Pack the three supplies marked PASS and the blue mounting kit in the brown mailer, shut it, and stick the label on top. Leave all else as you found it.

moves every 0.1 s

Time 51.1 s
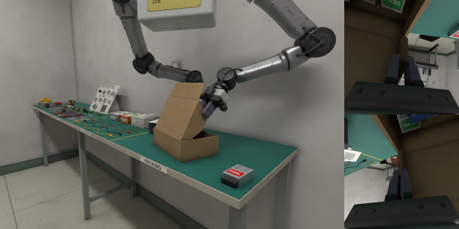C509 R503529483440574469541495409002e463470532 L531530433444575465557505418016e631463436

R506510504496498508500e518498498 L507510505494503508500
R503506503e510498500 L505504502494506503500
L506499500495508499500
L511492502496507498500
L515486505497507499507
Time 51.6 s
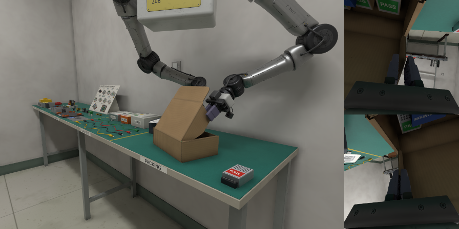C509 R505533484433565464543495410002e468470531 L535531435434565464548500412015e634459437

L515485501498516501500
L513488493498528503500
L509488488497534505500
L505486487497534507500
L501487488498531508500
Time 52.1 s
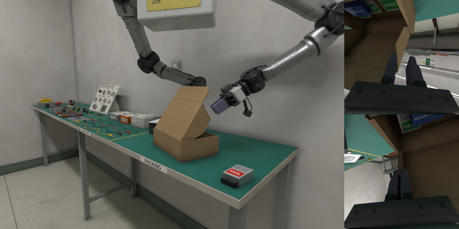C509 R505533484433565464543495410002e468470531 L541525432421560492507497400022e642445424

L499488488498528508500
L498487488497528510500
L497485486497530513500
L497484487497531517500
L497484491497530519500
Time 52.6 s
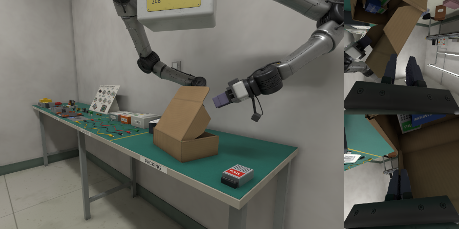C509 R505533484433565464543495410002e468470531 L541516424418542540450484415022e641446421

L497485499498529521500
L498487507499528522500
L498489516499527524500
L497491523500526526500
L497493524501522524500
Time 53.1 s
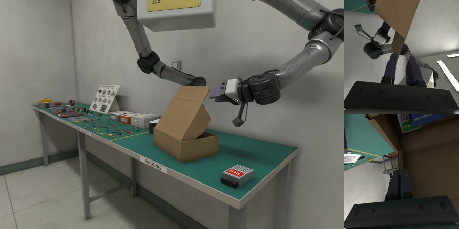C509 R505533484433565464543495410002e468470531 L539509429438512577428453449022e631458417

L498495519501517518500
L499497512501511512500
L500499506501505505500
hold
hold
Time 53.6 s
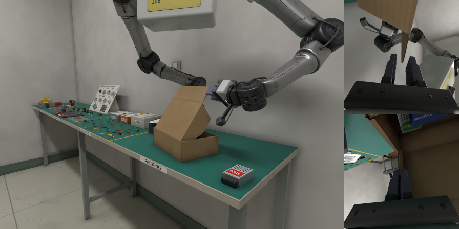C509 R505533484433565464543495410002e468470531 L538508435451500587430440461022e626464417

L500500500500500500500
L498499502500500499500
L494499507501500497500
R500501500501500499513 L491499511502500496500
L491499514
L494499512500500500478
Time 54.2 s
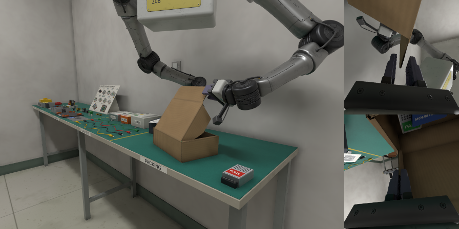C509 R505533484432565465543496410002e468470531 L535508439451500587428443460022e625465418

R499501499500500498500 L497500506500499500500
hold
hold
hold
hold
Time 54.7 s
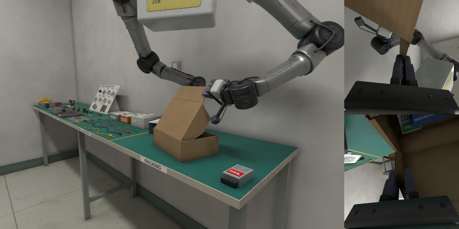C509 R505533484433566465543495410016e468470531 L534507440451500587429443459002e625465418

R501499501501498501500 L502501500499501502500
R501498503503495502500 L503502501497500506500
R504495506505493502500 L505504502494500511500
R510489509504494502500 L508508504490500518500
R510486514505492501500 L511513505486500525500
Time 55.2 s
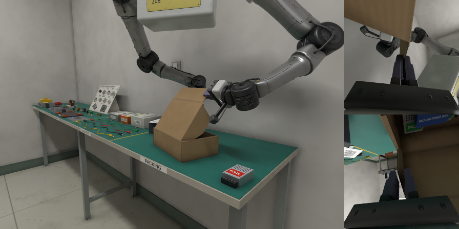C509 R507530487434566463550501414015e468469533 L536509441451500587439428466002e625465420

R502489522509486498500 L513517506484500530500
R492491526512480496540 L512520507482501533500
R486489525514477496540 L509521507481501535500
R485485516513476496540 L509523504480501535500
R485483509512475496540e455492509 L507524502480500535500
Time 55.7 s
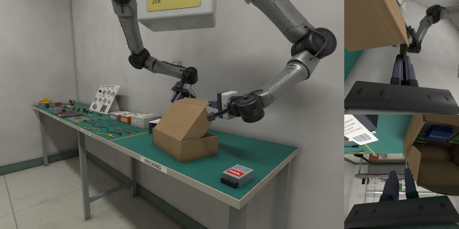C509 R503524498453578458578514439015e451463542 L542520445451500587493400496002e624468427

R488484501510475496540e458496503 L505523501481500534500
R493486491508475497540e466500497 L503523500481500533500
R501491483507474497540 L501522499482500532500
R509497477505473497540 L500521498483500531500
R515501472504473497535 L499518498485500527500
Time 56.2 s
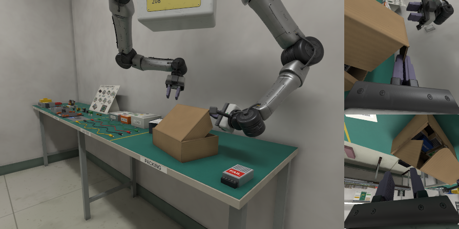C509 R502518493481587454598515487039e434464539 L544532446451500587551419528002e618474432

R519504469504473497500 L498514497488500522500
R521506468503473497500e497522475 L498509497491500516500
R522507470502474497500e498523472 L499504498
R521510472502477498500e501522471 L500501499499500502500
R520514475503481498500
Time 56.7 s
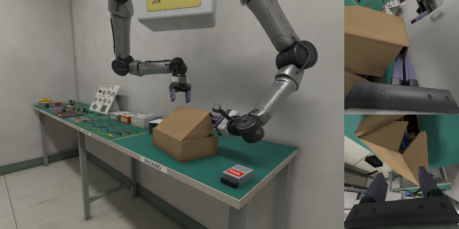C509 R513521477507590456593510535065e433475526 L543536445451500587568437538002e614476433

R517518479502486498500
R513522483501491499500
R509521488 L500500499500500500511
R505514492500498500500
R502508496
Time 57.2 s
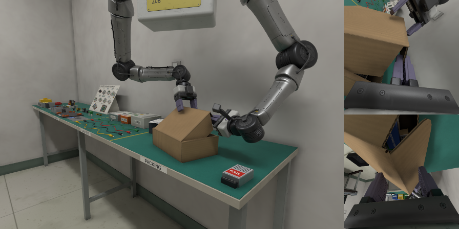C509 R520531468515590460587508549065e437481516 L543536445451500587567437538002e614476433

hold
hold
R498501499500501500500
hold
hold
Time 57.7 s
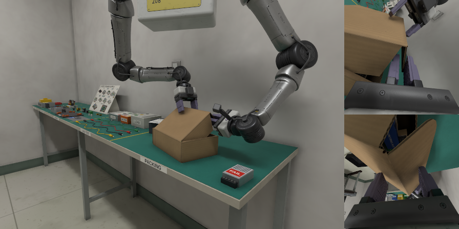C509 R520532468516590460587506549066e437481516 L543536445451500587568437538013e614476433

R498501499
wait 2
R497501498 L502500493
R497502497 L505499485500500501540
R497503497498500503500 L510496476500500500540
R498505497496500506493 L514491471500500500540
R499507498495500509500 L516481470500500500540
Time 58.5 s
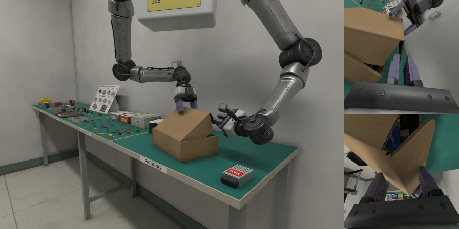C509 R520532468514590459587509549066e438482516 L546535438451500587568437538013e616475428

R499508498494500511489 L514471472500500500540
R499508498494500512500 L513464475500500500540e521481493
R499507498493500512490 L512462476500500500540
R499506498493500511490 L510468482501500500540
R499505499495500509500e509503496 L507478487501500500540
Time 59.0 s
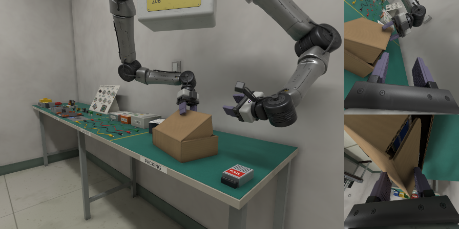C509 R520536468495586449582533547048e445482516 L555516423451501587568437538055e626465423

R499503499497500505500 L503489494501500501539
R498502498499500502503
L499500500500500500500
hold
hold
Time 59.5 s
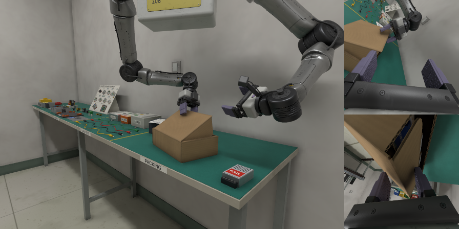C509 R520537468492584447581537546051e447483515 L556514422451500587568437538094e628463423

hold
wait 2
R500506499497501505500
R502512500494501509500
R503514501494500511500
R502514501495500509497 L499500499
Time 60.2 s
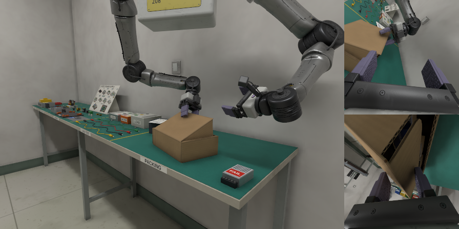C509 R521540468483580442577547543051e452483514 L556514422451500587568437538094e628463423

R502511501499500501496
R502509501504500493508
R501509501507500487500
R502509501509500484510
R503510502509500483509
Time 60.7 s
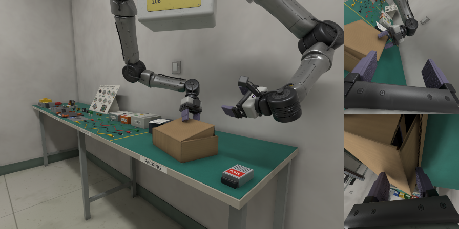C509 R523545469491584447581537545056e450483514 L556514422451500587568437538094e628463423

R505509503509500483500
R504509502508500485500
R503508501507500487500
R502508501505500491500
R501506501503500494500
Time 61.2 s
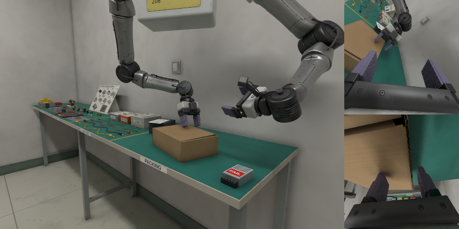C509 R524550470515590460587507549061e443484512 L555514422451500587568437538094e628463423

R501505501
hold
R500492501501499499500e495500498
R498482502502498499475e490499501
R491478504506496497500e481497502
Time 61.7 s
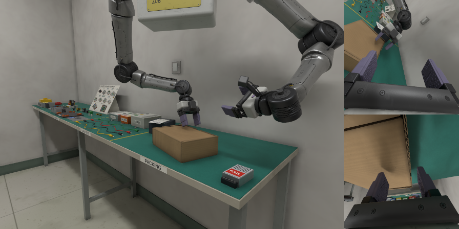C509 R524547471519591463586503550060e440484512 L556514422451500587568437538094e628463423

R484480509511494495500e471496499
R475491513515490492500e459497491
R470502517519487490500e451497482
R466507518522486489500e449496474
R466507519523486489500e451493469
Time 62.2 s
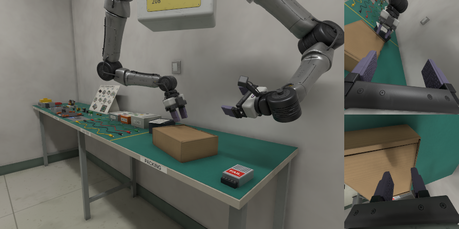C509 R510543478537593497574473562036e418482505 L555514422451500587568437538094e628463423

R466507519522486488500e454492465
R465507519522486488500e458490464
R463506519523485489500
R463506519523485489500
R464506518523486489500
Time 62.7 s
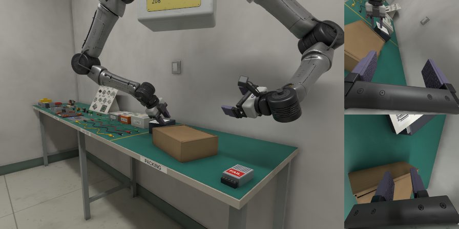C509 R491546489549575545547434559036e397477486 L555514422451500587568437538094e628463423

R464505519523486489500
R466505519521486489500
R470506519519488490500
R480507520515491492500
R491508522511493495500
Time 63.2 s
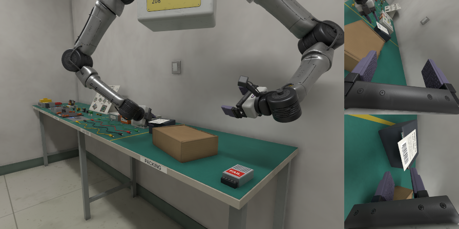C509 R475549499546543578521410538036e394476478 L555514422451500587568437538094e628463423

R500508520506496498500
R504507514502499499500
R503504507
R501502502
hold
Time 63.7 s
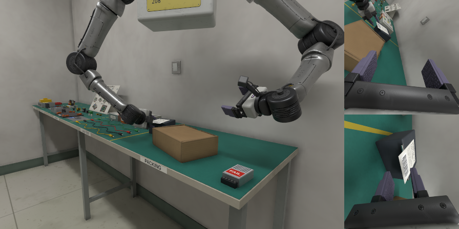C509 R475552505544537582517407533036e397478479 L555514422451500587568437538094e628463423

hold
R504501506
R508503513
R509504516
R507504514
